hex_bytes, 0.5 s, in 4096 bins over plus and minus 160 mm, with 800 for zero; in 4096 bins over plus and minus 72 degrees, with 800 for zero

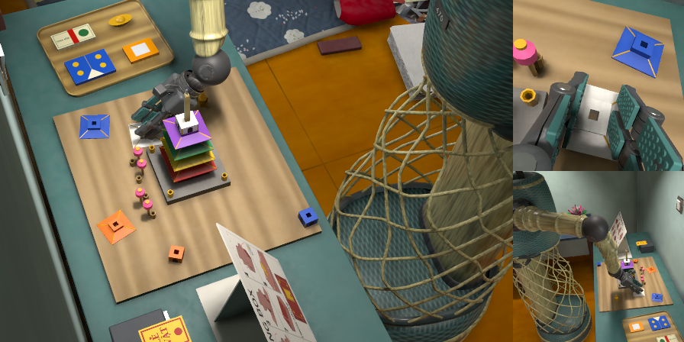R -167 1426 1063, -66 73 -18, -26 1 97, 33. Camera 1478, 6 83 55, 100 -7 0

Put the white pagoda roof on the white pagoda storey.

9E17C85C2800800800B77
